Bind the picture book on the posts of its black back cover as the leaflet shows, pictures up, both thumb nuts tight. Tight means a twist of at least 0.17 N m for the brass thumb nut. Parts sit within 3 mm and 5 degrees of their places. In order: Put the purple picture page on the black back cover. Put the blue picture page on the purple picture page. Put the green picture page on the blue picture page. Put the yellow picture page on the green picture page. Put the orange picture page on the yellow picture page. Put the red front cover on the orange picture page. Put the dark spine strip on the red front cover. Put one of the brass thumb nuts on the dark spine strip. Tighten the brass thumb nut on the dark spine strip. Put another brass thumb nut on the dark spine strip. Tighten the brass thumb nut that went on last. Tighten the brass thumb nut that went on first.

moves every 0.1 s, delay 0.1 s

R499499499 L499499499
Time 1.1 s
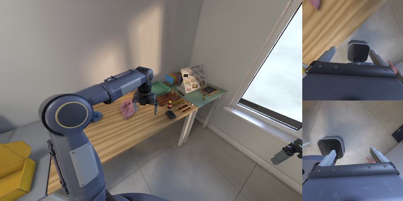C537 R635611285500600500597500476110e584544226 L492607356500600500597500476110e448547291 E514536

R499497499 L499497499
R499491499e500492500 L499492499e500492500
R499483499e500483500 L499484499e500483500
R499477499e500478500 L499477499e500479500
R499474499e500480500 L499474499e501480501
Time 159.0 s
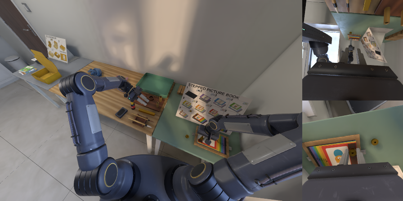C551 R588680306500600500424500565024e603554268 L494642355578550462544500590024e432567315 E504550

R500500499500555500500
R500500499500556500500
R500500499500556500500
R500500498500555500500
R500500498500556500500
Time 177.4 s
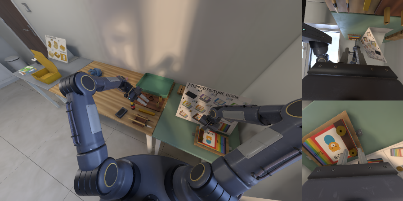C551 R595679321500600500416500555032e605559274 L494642355578550462544500590024e432567315 E504550

R499500499500468500500
R499499499500489500500
hold
hold
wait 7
R499498498500524500500
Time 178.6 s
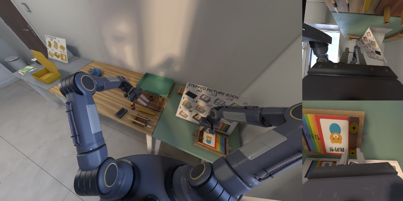C551 R595680321500600500404500529024e607560273 L494642354578550462544500590024e432567315 E504550

R499498498500547500500
R499498500500555500500
R499499500500555500500
R500498499500555500500
R500498499500555500500
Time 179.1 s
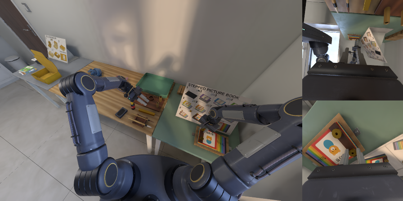C551 R595680321500600500462500592024e601556276 L494642355578550462544500590024e432567315 E504550

R500499499500556500500
R500499499500556500500
R500498499500557500500
R500498499500555500500
R500498499500556500500
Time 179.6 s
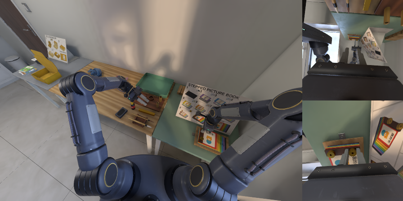C551 R595680321499600500563500578024e594554280 L494642354578550462544500590024e432567315 E504550

R499498499499555500500
R499499498499554500500
R499499498499554500500
R499498498500556500500
R499498498500555500500
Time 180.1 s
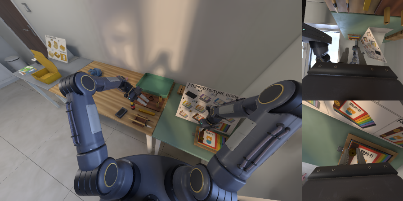C551 R595680321500600500599500483024e586552285 L494642354578550462544500590024e432567315 E504550

R499499498499555501500
R499499499499555501500
R499499499499555500500
R499498499500556500500
R499498498500556500500
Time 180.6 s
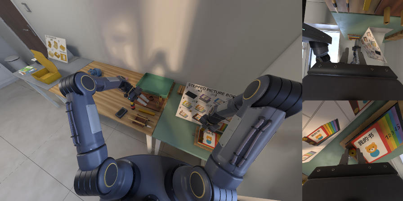C551 R595680321500600500534500406024e577551290 L494642354578550462544500590024e432567315 E504550

R499499499499555500500
R499499499499555500500
R499498499499555500500
R500498499500555500500
R500498499500555500500
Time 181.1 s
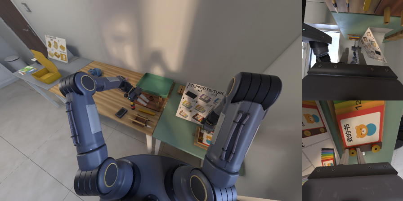C551 R595680321499600500434500425024e567552295 L494642354578550462544500590024e432567315 E504550

R500499499499555500500
R500499499499555500500e479507511
R500498499499555500500
R499498498500556500500
R500499499500556499500
